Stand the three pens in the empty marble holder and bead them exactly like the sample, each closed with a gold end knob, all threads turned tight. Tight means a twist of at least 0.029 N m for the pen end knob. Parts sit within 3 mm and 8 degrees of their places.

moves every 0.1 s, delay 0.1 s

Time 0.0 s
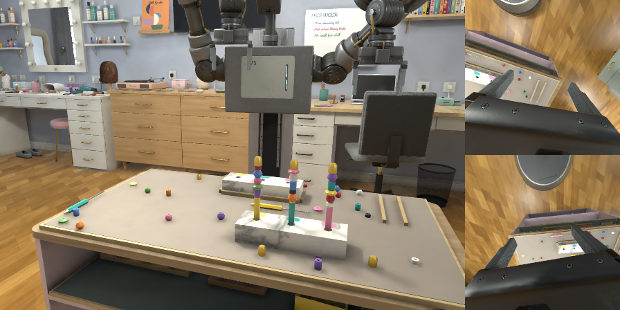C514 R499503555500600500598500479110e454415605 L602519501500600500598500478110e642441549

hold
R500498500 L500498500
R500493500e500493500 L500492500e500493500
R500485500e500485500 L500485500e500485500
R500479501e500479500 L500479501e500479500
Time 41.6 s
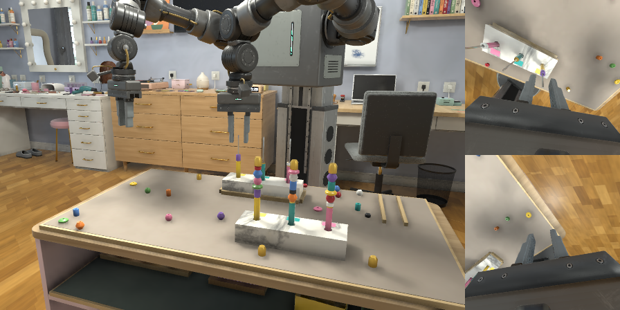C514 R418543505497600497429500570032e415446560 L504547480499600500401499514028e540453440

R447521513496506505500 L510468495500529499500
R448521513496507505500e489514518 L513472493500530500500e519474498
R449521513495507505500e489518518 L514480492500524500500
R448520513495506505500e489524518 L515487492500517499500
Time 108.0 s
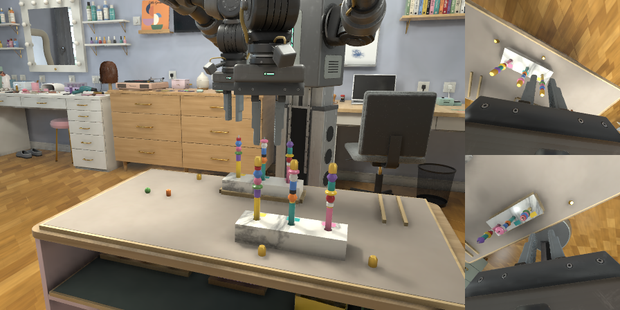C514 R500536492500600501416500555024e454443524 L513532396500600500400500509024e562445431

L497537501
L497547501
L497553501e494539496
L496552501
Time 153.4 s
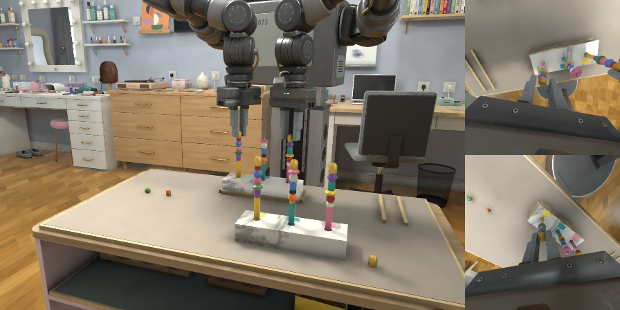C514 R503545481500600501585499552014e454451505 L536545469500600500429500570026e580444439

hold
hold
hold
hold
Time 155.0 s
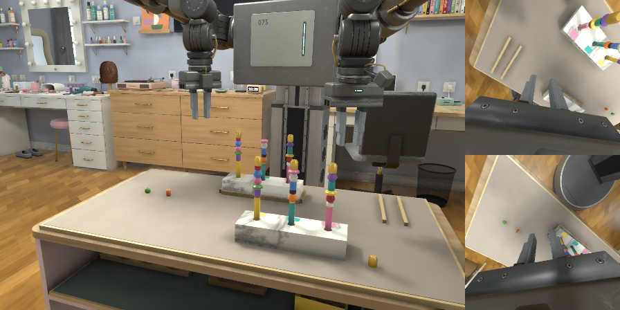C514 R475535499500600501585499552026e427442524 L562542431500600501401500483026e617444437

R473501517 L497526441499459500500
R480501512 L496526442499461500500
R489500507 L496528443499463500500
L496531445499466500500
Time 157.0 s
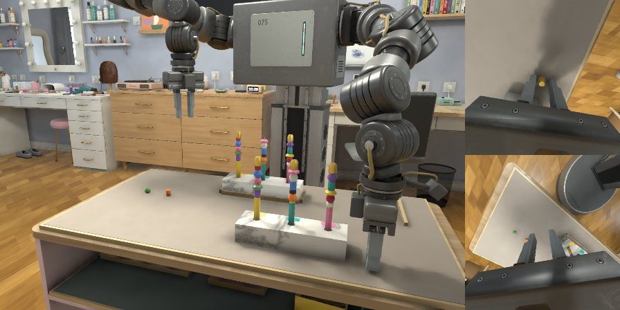C514 R464536505500600501585499552026e417443535 L560583386500600500463500407026e586485436

R500500500
hold
hold
hold
hold
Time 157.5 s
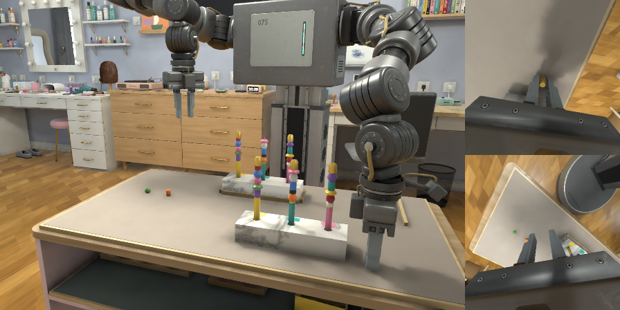C514 R464536505500600501585499552026e417443535 L560584386500600500463500407014e585486436

hold
L500487502500499500500e508484496
L501472506
L504458518500497500500
L506451531500494500500
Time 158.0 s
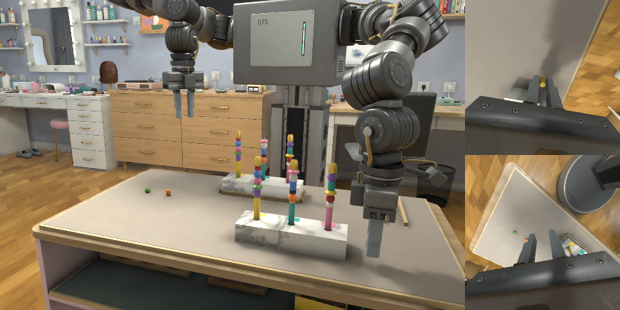C514 R464536505500600501585499552026e417443535 L560576388500600500465500406014e589479435

L507448539501492500500
L507451544501490500500
L505454547501489500500e537469505
L501458550501488500500e524467506
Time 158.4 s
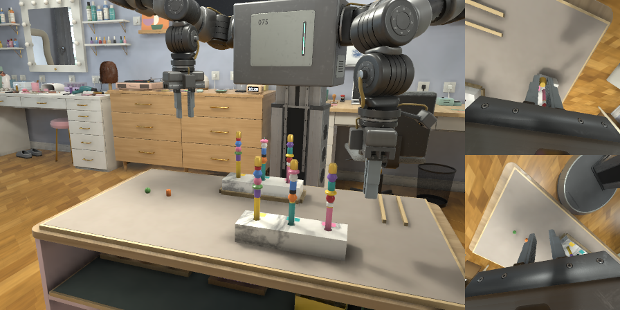C514 R464536505500600501585499552026e417443535 L563555405499600499477499403014e610464433

L493464552501487500500e510467506
L484471554501487500500e496469505
L474481555502487499500e482479502
L466489554502486499500e470490499
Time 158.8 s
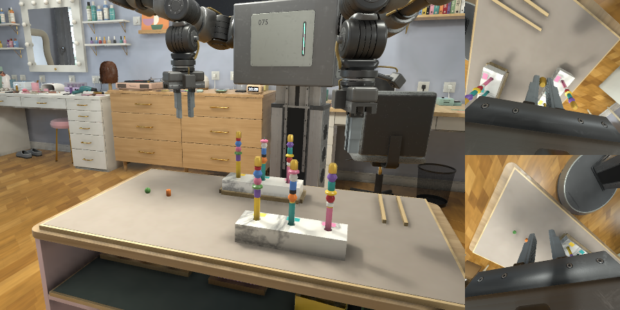C514 R464536505500600501585499552026e417443535 L559540427499600499495499400014e616450436

L461496552501486500500e459496499
L458500550501487500500e452498500
L456501550501488500500e444491505
L456501550501489500500e440490510
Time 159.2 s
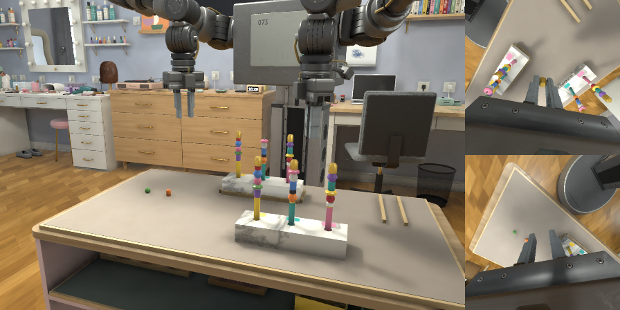C514 R464536505500600501585499552026e417443535 L542539449500600500515500401014e600447436

L457501550500490500500e442494512
L459501548500491500500e445499514
L467501539501493501500e456501514
L476500528501496501500
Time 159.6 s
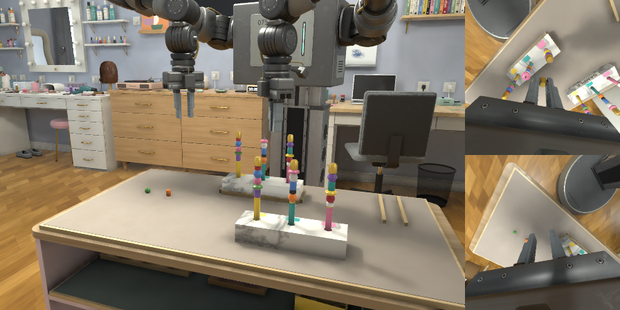C514 R464536505500600501585499552026e417443535 L524539469500600499529499404014e574444441

L488500514
hold
L500500500
hold
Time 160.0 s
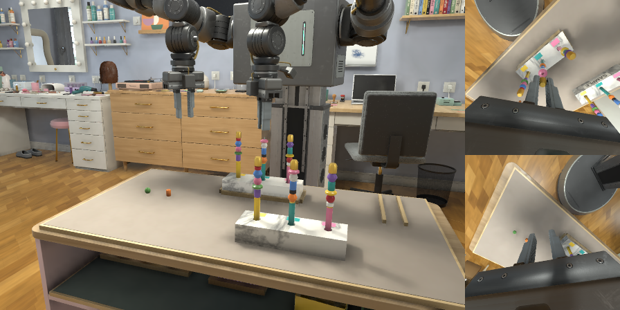C514 R464536505500600501585499552026e417443535 L520539475499600500531500405014e566444444

L500501500
L501506501
L502511501
L502513500
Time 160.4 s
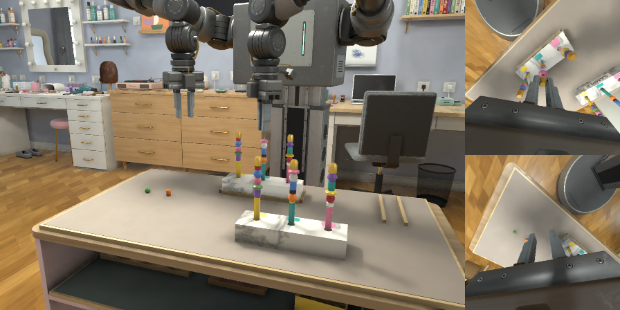C514 R464536505500600501585499552026e417443535 L520541475500600500531500405014e566445444

L501511500
L500507500
L500504500500503500500
L500502500500523500500
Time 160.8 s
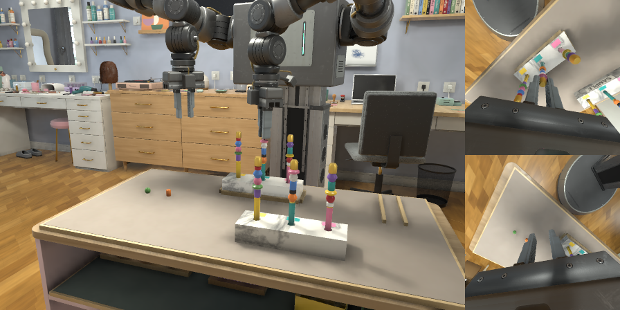C514 R464536505500600501585499552026e417443535 L520545475499600500530500405014e565449444

L501502500500545500500
L500502500500556500500e498492503
L500502500500558500500
L500502500499558500500
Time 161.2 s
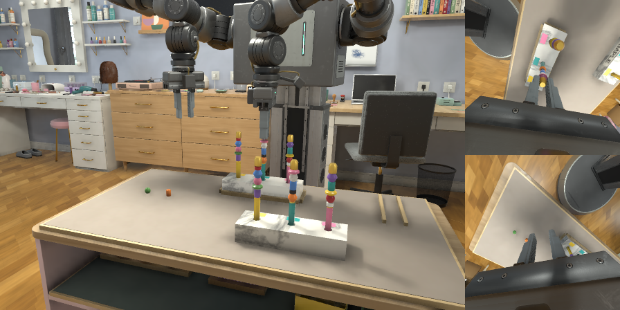C514 R464536505500600501585499552026e417443535 L520545475499600500468500405015e565447444

L500502500499558500500
L501502499500557499500e497494503
L501502499500557499500
L500501500500558500500
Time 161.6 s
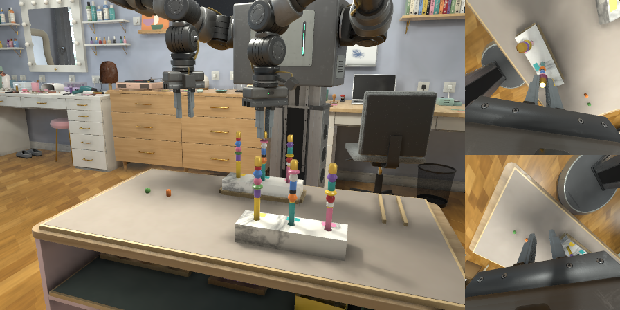C514 R464536505500600501585499552026e417443535 L520545475500600500408500461014e564444445

L500501500500558500500e498494503
L500501500500557500500
L500501500500557500500
L500501500500558500500e497493504
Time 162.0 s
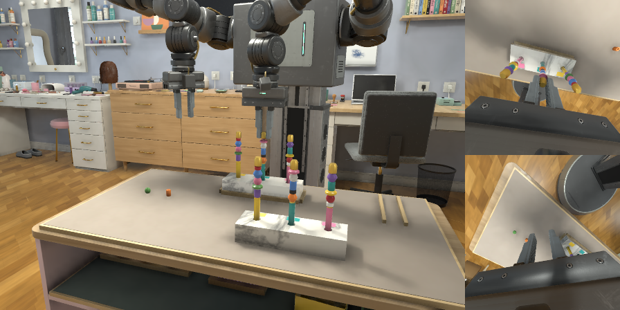C514 R464536505500600501585499552026e417443535 L520545475500600500410500543014e563442447

L500501500500558500500
L500501500500558500500
L500501500500557500500
L500501499500557500500e497493504
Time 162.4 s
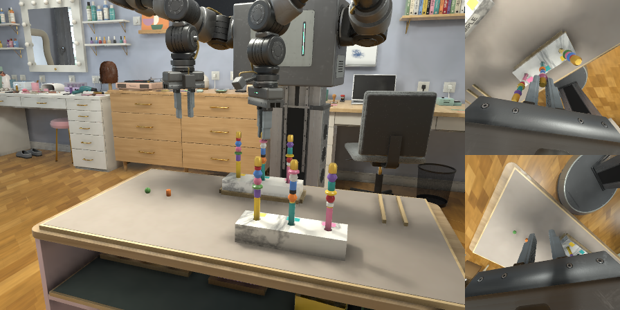C514 R464536505500600501585499552026e417443535 L520545475499600500473500596014e562439448

L500502499500558500500
L500502500500557500500
L500501500500557500500
L500501500500557500500e496493506
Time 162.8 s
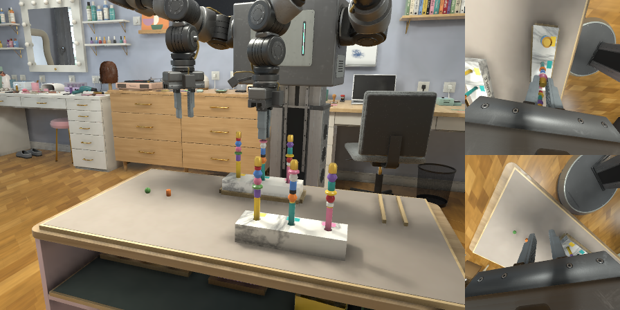C514 R464536505500600501585499552026e417443535 L520545475499600500554500584014e561437449

L500501500500557500500
L500501500499557500500
L500501500499558500500
L500501499500558500500e495493506
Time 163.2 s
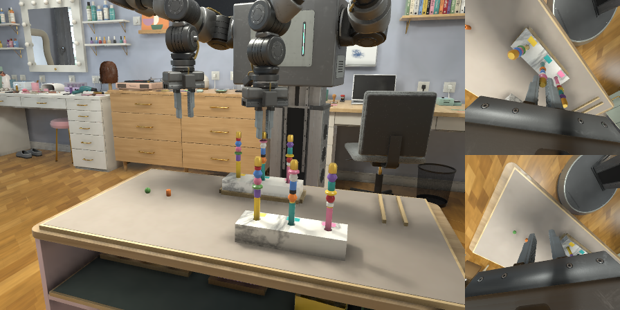C514 R464536505500600501585499552026e417443535 L520545475499600500599501515014e560434451

L500501499500553499500
L500501500500533500500
L500501500500512500500
L500501500500502500500
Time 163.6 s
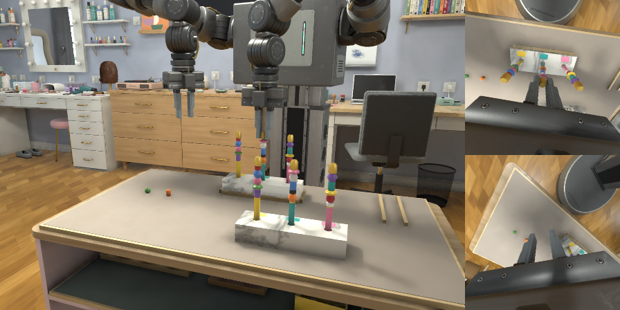C514 R464536505500600501585499552026e417443535 L520545475499600500589501455014e558431453

hold
L500500500500500500500
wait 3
L500501500500499500510
L501501500500495500500
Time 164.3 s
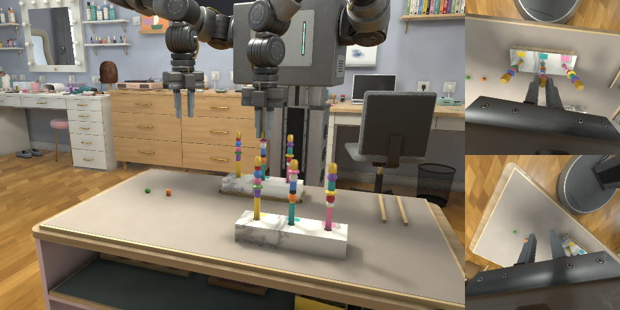C514 R464536505500600501585499552026e417443535 L520545475500600500589500454014e558431454

L501501500500475500500
L500501500500454500500
L500500500500443500500e502506496
L500500500500441500500
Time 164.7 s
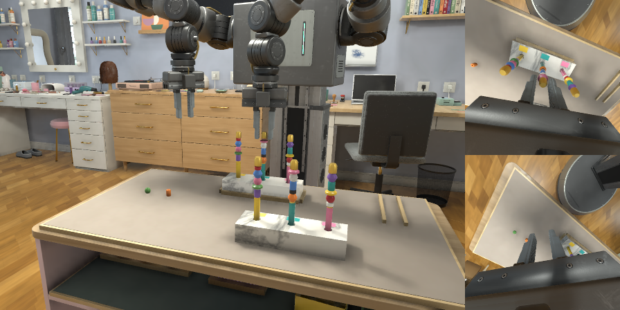C514 R464536505500600501585499552026e417443535 L520545475500600500599500488024e559433452

L500499500500441500500
L500499500500441500500e503505496
L500500500500441501500
L500500500500441500500
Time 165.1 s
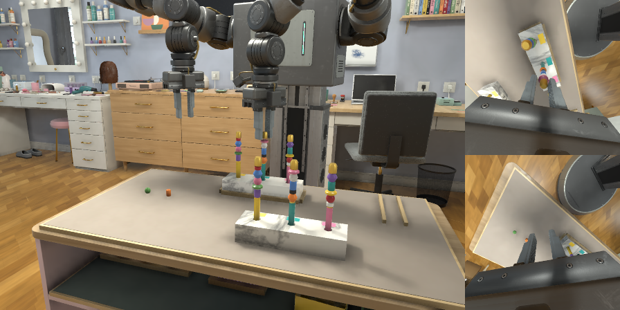C514 R464536505500600501585499552026e417443535 L520545475500600500573500568024e560435450

L500500500500441500500e502506497
L500499500500441500500
L500499501500441500500
L501500500500441500500e502505497
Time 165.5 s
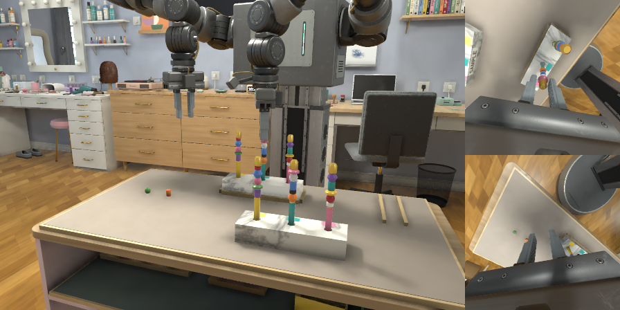C514 R464536505500600501585499552026e417443535 L520545475500600500494500600024e562438449

L500500500500440500500
L500499500500441500500
L500500500500441500500
L501500500500442500500e501505498
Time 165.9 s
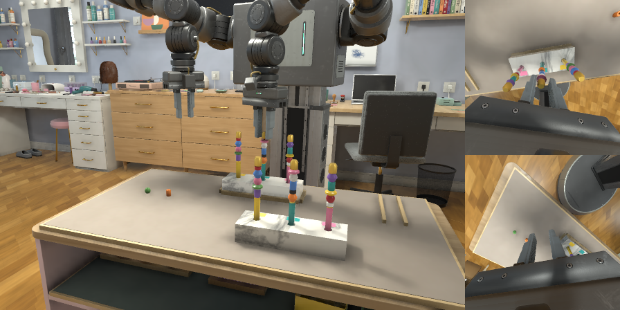C514 R464536505500600501585499552026e417443535 L520545475500600500419500559024e563441447

L500500500500442500500
L500499501500441500500
L500500501500441500500
L500500500500441500500e501505498
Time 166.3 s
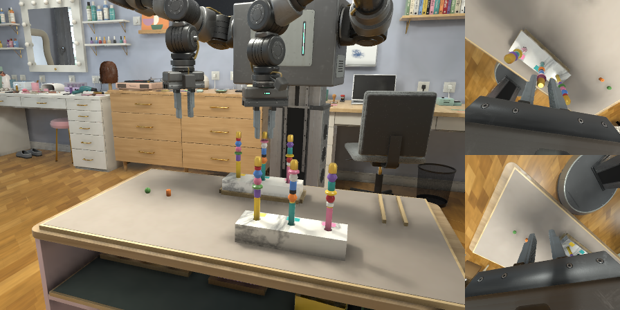C514 R464536505500600501585499552026e417443535 L520545475499600500403500476024e564444445

L500500500500441500500
L500499500500446500486
L500499500500465500500
L500500500500491500500
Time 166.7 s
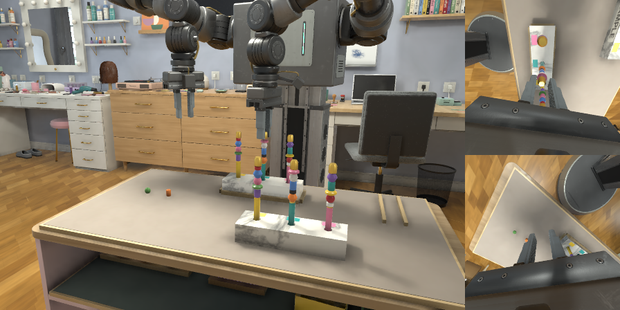C514 R464536505500600501585499552026e417443535 L520545475500600500454500411021e564447444

L501500500500522500500e499495502
L501500500500546500500
L500500500500557500500
L500500500500558500500e497493504
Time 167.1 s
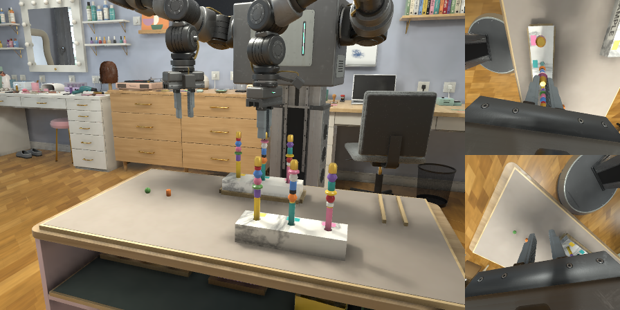C514 R464536505500600501585499552026e417443535 L520545475500600500435500424014e564446445

L500500500500558500500
L500500501500559500500
L500500500499558500500e497493504
L500500500500559500500
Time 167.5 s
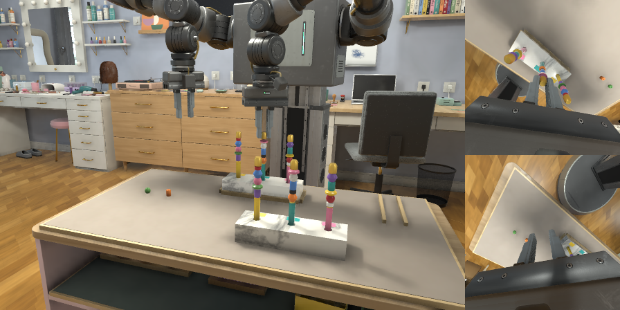C514 R464536505500600501585499552026e417443535 L520545475500600500400500500014e563443446

L500500500500558500500
L500500500500558500500e497492504
L500500500500558500500
L500500500500558500500
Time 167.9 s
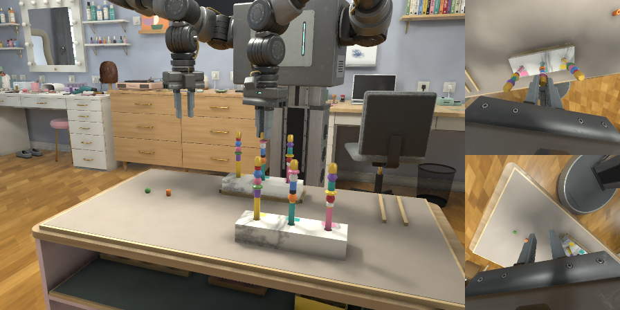C514 R464536505500600501585499552026e417443535 L520545475500600500435500576014e562440447

L500500500500559500500
L500500500500559500500e497492505
L500500500500558500500
L500500500500557500500
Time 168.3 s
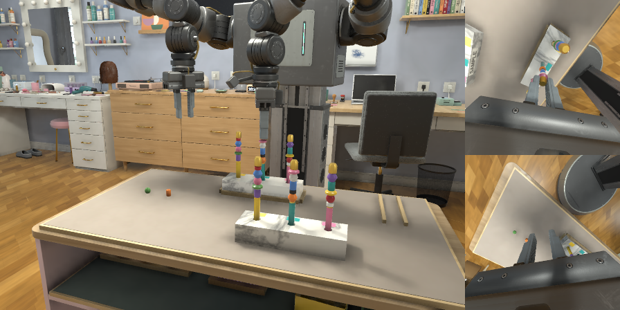C514 R464536505500600501585499552026e417443535 L520545475500600500516500599014e561437449

L500500500500558500500e497493504
L500500500500558500500
L500500500500558500500
L500500500500555500500e497493505
